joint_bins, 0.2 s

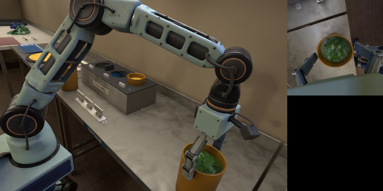R joints 33 32 -44 83 22 74 21, 272 -474 126, 0 -1 -100, -99 17 0, 138. Torso joints 227. Base. Camera -127 -538 509, 72 51 -47, 61 -79 8

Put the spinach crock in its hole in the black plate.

128 128 128 128 128 128 128 192 128 128 128 128
